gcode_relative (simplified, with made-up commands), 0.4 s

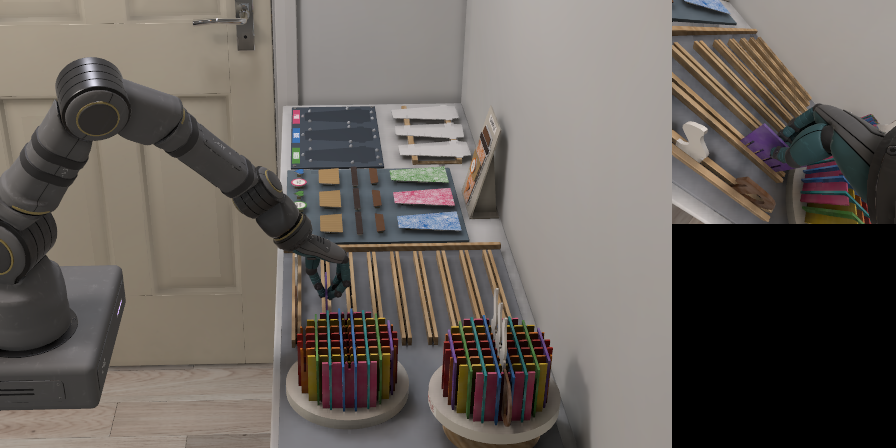R 514 113 877, 0 0 -100, 100 0 0, 0, tips 12 32 104, 17 44 104, 4 44 103. Base. Camera 491 -1344 1811, 2 87 -49, 100 -3 0

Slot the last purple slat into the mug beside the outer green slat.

G91 G1 X-0.1 Y-0.5 Z27.7
